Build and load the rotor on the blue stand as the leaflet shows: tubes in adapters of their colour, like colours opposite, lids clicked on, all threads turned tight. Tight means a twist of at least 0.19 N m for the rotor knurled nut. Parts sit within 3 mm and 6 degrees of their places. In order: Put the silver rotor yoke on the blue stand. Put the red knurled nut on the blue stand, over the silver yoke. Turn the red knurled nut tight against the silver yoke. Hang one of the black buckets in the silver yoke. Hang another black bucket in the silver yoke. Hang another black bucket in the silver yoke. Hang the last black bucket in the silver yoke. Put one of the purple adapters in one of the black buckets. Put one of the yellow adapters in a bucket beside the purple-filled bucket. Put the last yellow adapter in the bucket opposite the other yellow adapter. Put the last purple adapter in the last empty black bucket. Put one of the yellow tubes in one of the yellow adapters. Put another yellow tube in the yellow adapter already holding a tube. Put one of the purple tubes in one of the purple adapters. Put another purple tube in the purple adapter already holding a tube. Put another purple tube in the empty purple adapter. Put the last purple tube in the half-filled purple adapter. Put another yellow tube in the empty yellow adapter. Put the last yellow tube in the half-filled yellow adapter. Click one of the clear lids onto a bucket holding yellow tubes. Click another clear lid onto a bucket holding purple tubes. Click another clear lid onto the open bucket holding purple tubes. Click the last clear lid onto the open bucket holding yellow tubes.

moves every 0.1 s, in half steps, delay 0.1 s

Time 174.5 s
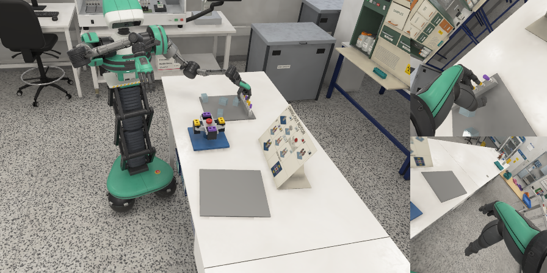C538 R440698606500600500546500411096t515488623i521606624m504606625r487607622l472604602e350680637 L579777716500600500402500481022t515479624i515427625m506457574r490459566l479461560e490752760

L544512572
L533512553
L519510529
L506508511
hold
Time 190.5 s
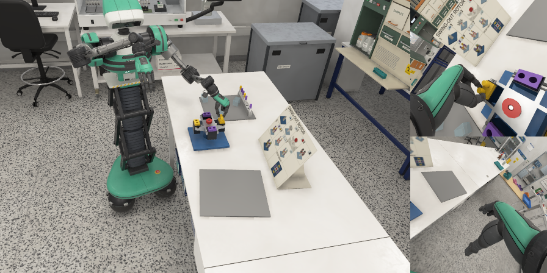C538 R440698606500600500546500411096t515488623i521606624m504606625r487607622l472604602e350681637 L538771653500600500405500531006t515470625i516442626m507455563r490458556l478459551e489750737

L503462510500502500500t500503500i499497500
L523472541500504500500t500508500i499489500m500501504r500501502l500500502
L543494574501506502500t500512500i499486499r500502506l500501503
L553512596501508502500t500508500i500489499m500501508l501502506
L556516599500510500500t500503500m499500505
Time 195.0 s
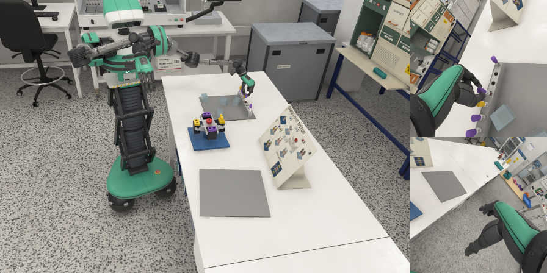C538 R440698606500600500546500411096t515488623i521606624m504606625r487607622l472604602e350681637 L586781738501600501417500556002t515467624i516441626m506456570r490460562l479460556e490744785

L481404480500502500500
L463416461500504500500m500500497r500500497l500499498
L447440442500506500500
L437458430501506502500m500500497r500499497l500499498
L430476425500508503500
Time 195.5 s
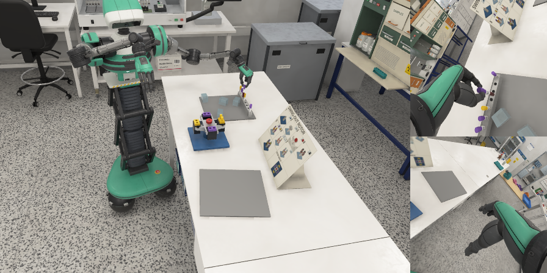C538 R440698606500600500546500411096t515488623i521606624m504606625r487607622l472604602e350680637 L578761729502600501419501559002t515467624i516442625m506456566r491460558l479459553e492740787

L429484424498508501500m500500497l500499498
L428488422498508501500m500499498r499499499
L428486422500508503500
L429486424501508502500
L431486422500508500500r500498499e513490487
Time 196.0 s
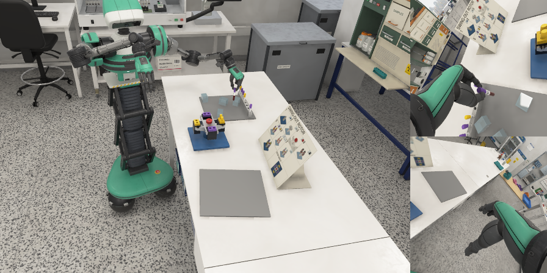C538 R440698606500600500546500411096t515488623i521606624m504606625r487607622l472604602e350680637 L559757709500600501423500564003t515467624i516442625m506455563r490458556l478458551e492742785

L428488422498508501500
L428486422498508501500
L429486424498508501500
L429486424498506501500
L429488424498506501500
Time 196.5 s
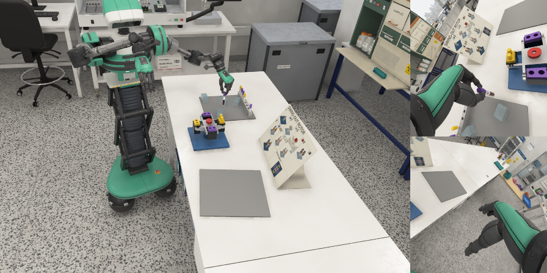C538 R440698606500600500546500411096t515488623i521606624m504606625r487607622l472604602e350680637 L539753687500600501428500569003t515467624i516442625m506455563r490457555l478458551e497739778

L429486421498508501500
L429486424498508501500
L432488427498508501500
L445492439500506500500
L459496456500504500500t502489497
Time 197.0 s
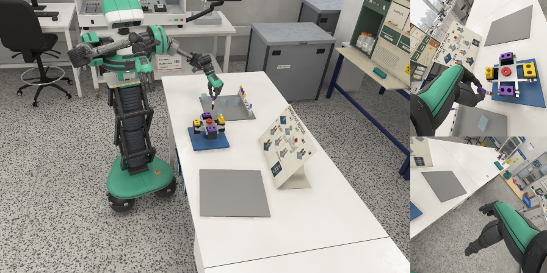C538 R440698606500600500546500411096t515488623i521606624m504606625r487607622l472604602e350680637 L524751670500600501432499573003t515467624i516442625m506455563r490457555l478458551e500738766

L478500477
L492504494498502501500
hold
L501502502
hold
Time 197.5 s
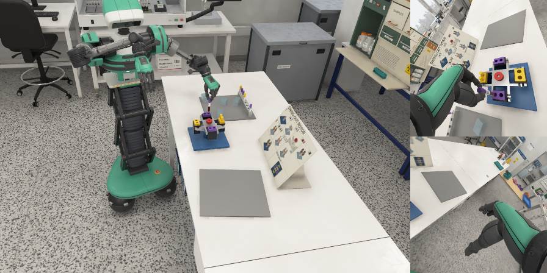C538 R440698606500600500546500411096t515488623i521606624m504606625r487607622l472604602e350680637 L520751666500600501433499574003t516467624i516442625m506455563r490457555l478458551e499740760

hold
L497502497500500497500
L496506495503500495500
L495512497
L497516500
L500520500
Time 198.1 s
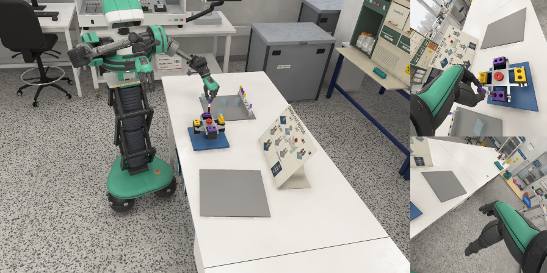C538 R440698606500600500546500411096t515488623i521606624m504606625r487607622l472604602e350680637 L519753665502600502433500574003t516467624i516442625m506455563r490457555l478458551e499740759

L500520500
L500530500
L500538500
L500544500
L500544500
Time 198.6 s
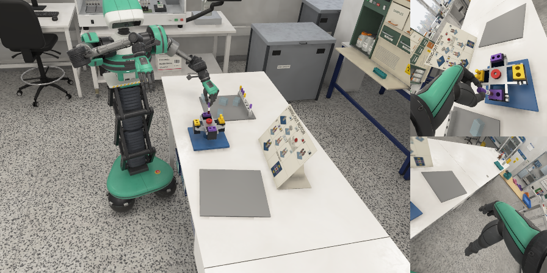C538 R440698606500600500546500411096t515488623i521606624m504606625r487607622l472604602e350680637 L519760665502600502433500574003t516467624i516442625m506455563r490457555l478458551e498742761

L498546501
L498544501
L500530500
L500516500
hold
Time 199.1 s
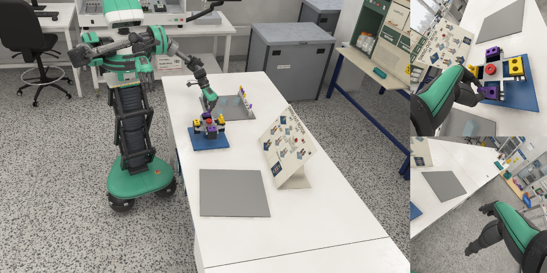C538 R440698606500600500546500411096t515488623i521606624m504606625r487607622l472604602e350680637 L519771665502600502433500574003t516467624i516442625m506455563r490457555l478458551e496745764

hold
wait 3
L500498500t501494499i500505499
Lt500501500i500501500
L500496500i500499500
L500492500t500502500i500499500
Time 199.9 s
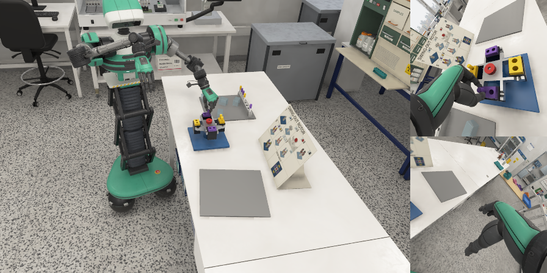C538 R440698606500600500546500411096t515488623i521606624m504606625r487607622l472604602e350680637 L519771665502600502433500574004t516467624i516441626m506455563r490457555l478458551e495745764

L502478506t500502500i500498500
L508468516500498500500t500502500i500497500
L527478542500496500500t500508500i500491500m500502503r500502504l500501503
L546496571500494500500t500510500i499488500m500501504
L555510589500494500500m500501507r500502507l501502506
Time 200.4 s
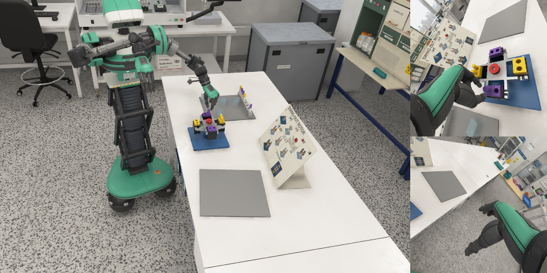C538 R440698605500600500546500411096t515488623i521606624m504606625r487607622l472604602e350680637 L521766669502600502432500573010t516472624i516436626m506456564r490457556l478458551e497743767

L556512594500494500500m500500506l500501503
L556512594501494502500m500500506r500500503l500500503
L558512592501494502500m500500504r500500502l500500502
L557512591500494500500r500500502
L557512591500494500500r500500502
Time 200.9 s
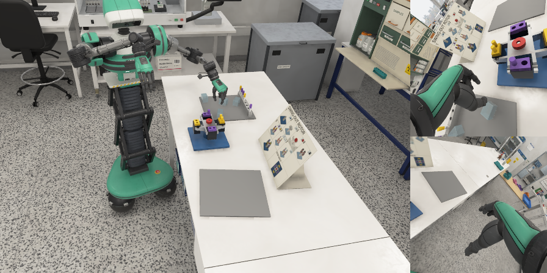C538 R440698606500600500546500411096t515488623i521606624m504606625r487607622l472604602e350680637 L537770694501600502428500569023t515480624i515427626m506457573r490459564l478460558e490739790

L557512591500494500500r500500502l500500501
L558514592500492500500
L558514592
L557512591503494500500l501501501
L557512591503494500500
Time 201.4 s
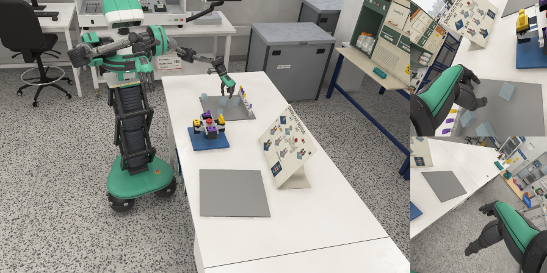C538 R440698606500600500546500411096t515488623i521606624m504606625r487607622l472604602e350680637 L551773716501600501425500566023t515480624i515426626m506457574r490459566l478460559e482743797

L555512592500492500500
L555514592500492500500
L557512591500494500500
L557512591500494500500
L557512591500494500500
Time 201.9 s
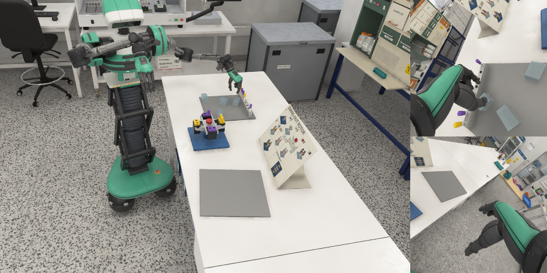C538 R440698606500600500546500411096t515488623i521606624m504606625r487607622l472604602e350680637 L567776742500600501421500561023t515480624i515426626m506457574r490459566l479461560e478743801

L557512591500494500500
L554510585502494499500
L543512571502494499500
L532510551
L517508527
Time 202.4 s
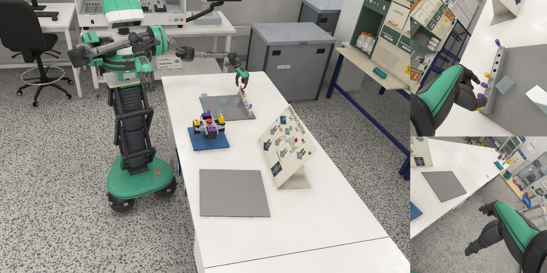C538 R440698606500600500546500411096t515488623i521606624m504606625r487607622l472604602e350680637 L579779763500600501418500557023t515480624i515426626m506457574r490459566l479461560e481741800

L506506511499498498500
hold
hold
hold
L499514498503500500500t500495500i500506500e501496504
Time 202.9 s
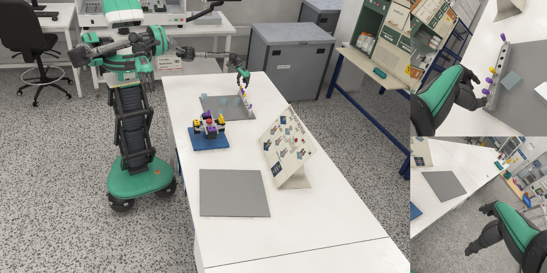C538 R440698606500600500546500411096t515488623i521606624m504606625r487607622l472604602e350680637 L581780765501600500417501556023t515480624i515426626m506457574r490459566l479461560e481741800

L500526497
L500530497t500495500i500506500
L500526497t499496500i500506500
L499516498t499496500i500506500
Lt499496500i500507500
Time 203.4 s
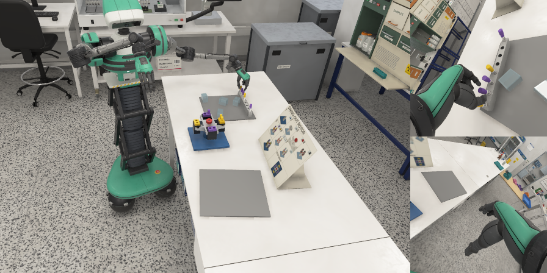C538 R440698606500600500546500411096t515488623i521606624m504606625r487607622l472604602e350680637 L581786765501600502417500556014t515474624i515433626m506457574r490459566l479461560e481742800

Lt500495500i500507500
Lt500495500i500507500
Lt500495500i501507500
Lt500498500i500504499
Lt501494498i501508497m500500499r500500499l500500499
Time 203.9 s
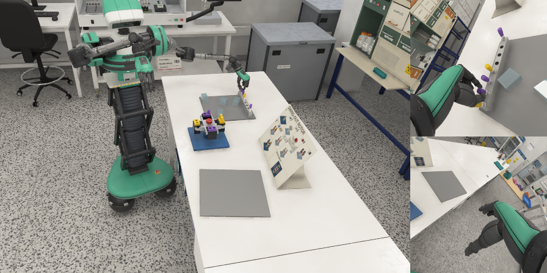C538 R440698606500600500546500411096t515488623i521606624m504606625r487607622l472604602e350680637 L581787765501600501417500556005t515469625i516442627m506457574r490459566l479461560e481742800

Lt501489496i502511495m500500497r500500497l500500497
Lt501487496i502512495l501500497
L500496500t501486496i502512496m500500497r500500497
L500478500m500500497r500500497l501499497
L500454500m500500497
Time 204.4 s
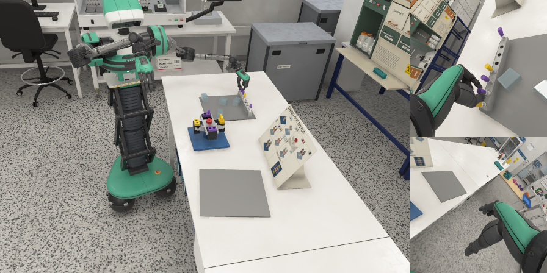C538 R440698606500600500546500411096t515488623i521606624m504606625r487607622l472604602e350680637 L581787765501600501417500556003t515469624i516443626m506456571r490460563l479461557e481742800

L500426500t502488497m500500497r500500497l500500498
L496404495499500498500m500500497r500500497l500500498
L488396482498500494500
L475404466498502491500m500500497r500499497l500499498
L460420448496504485500
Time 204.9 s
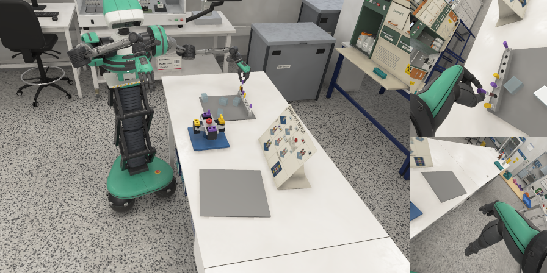C538 R440698606500600500546500411096t515488623i521606624m504606625r487607622l472604602e350680637 L580768763503600501417502556003t515468624i516443626m506456566r491460559l479460553e482738802

L448438431493506479500e472518513
L441456422494506477500m500499498r499499499l500499499
L438470416492504475500
L436480413491504476500
L436486413491504476500r500498499
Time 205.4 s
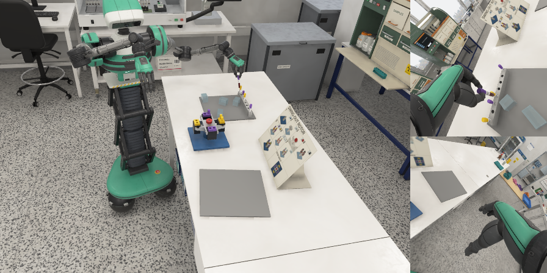C538 R440698606500600500546500411096t515488623i521606624m504606625r487607622l472604602e350681637 L568753746521598496421519559004t515468624i516443626m507455563r490458557l478459551e475743804

L437488412491506479500
L437488412492506484500
L437486412494506489500
L437486412496506493500
L439486410499506498500e530494480
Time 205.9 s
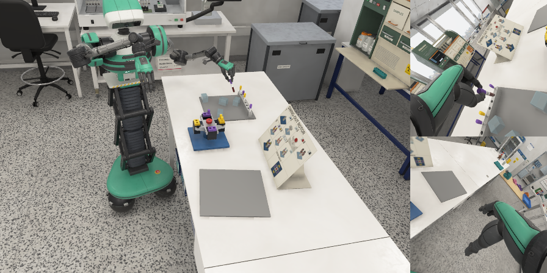C538 R440698606500600500546500411096t515488623i521606624m504606625r487607622l472604602e350681637 L552749723537592488429536560004t515468624i516443626m507455563r490457556l478459551e469750802

L441486409500506503500
L442486411504508507500
L442486411505508512500
L442484408507508518500
L442484408508508522500e589438442
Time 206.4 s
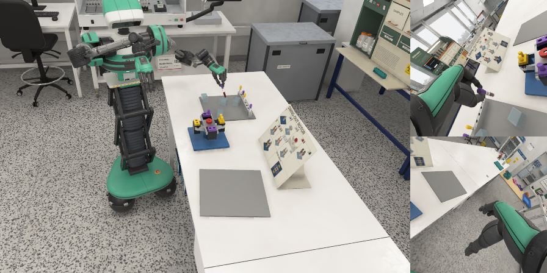C538 R440698606500600500546500411096t515488623i521606624m504606625r487607622l472604602e350680637 L537746699533594487431533564004t515468624i516443626m507455563r490457556l478459551e482747794

L443484409509510524500e587424436
L443484412510510525500e581412431
L451486421509506524500e557440422
L457490429509504521500e529488409
L457502432507506521500
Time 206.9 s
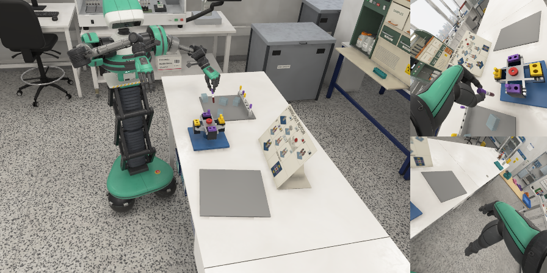C538 R440698606500600500546500411096t515488623i521606624m504606625r487607622l472604602e350681637 L522743677514599495431513571004t515468624i516443626m507455563r490457556l478459551e502729777

L458518436507506518500
L469534453506506513500
L485542476
L496540495
L498526501
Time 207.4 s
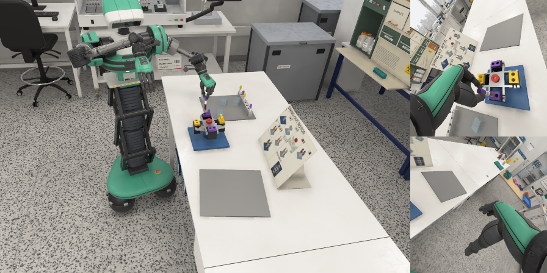C538 R440698605500600500546500411096t515488623i521606624m504606625r487607622l472604602e350680637 L514748664500600501433500574004t515468624i516443626m507455563r490457556l478459551e502735760

hold
L500500500
hold
hold
hold
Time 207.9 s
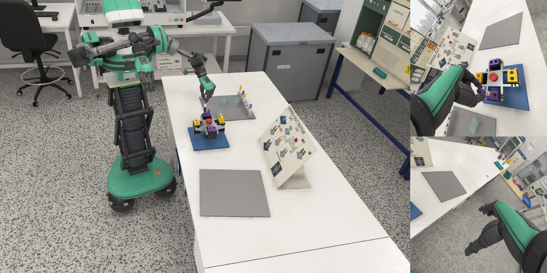C538 R440698606500600500546500411096t515488623i521606624m504606625r487607622l472604602e350680637 L513752664500600500433500574004t515468624i516443626m507455563r490457556l478459551e502736761

L500502497501500502500
L501506494504500502500
L501510494
L500512497t503487496
L500518500
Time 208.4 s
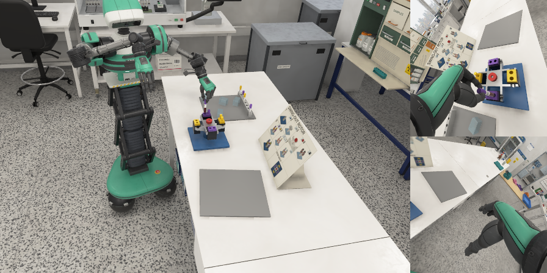C538 R440698606500600500546500411096t515488623i521606624m504606625r487607622l472604602e350680637 L514753663500600502433498574004t515468624i516443626m507455563r490457556l478459551e501736760

L500520503
L500530503
L500538500
L500546500
L500546500
